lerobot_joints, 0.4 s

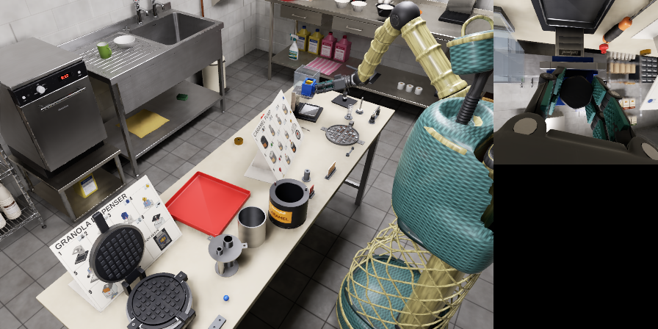R joints 131 3 -16 107 -56 58 -134, 875 -275 1005, 78 48 -39, -40 87 27, 43. Torso joints 648. Base. Camera -278 1268 2077, 57 -49 -66, -66 -75 -1
{"j1.pos": 131.3, "j2.pos": 2.9, "j3.pos": -16.3, "j4.pos": 107.2, "j5.pos": -55.8, "j6.pos": 58.5, "j7.pos": -134.4, "grip.pos": 38, "t1.pos": 647.9, "forward.pos": 0.0, "left.pos": 0.0, "turn_left.pos": 0.0}

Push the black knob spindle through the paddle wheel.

{"j1.pos": 130.2, "j2.pos": -8.7, "j3.pos": -21.3, "j4.pos": 111.2, "j5.pos": -39.7, "j6.pos": 58.8, "j7.pos": -156.4, "grip.pos": 29, "t1.pos": 647.8, "forward.pos": -0.1, "left.pos": 0.0, "turn_left.pos": 0.0}
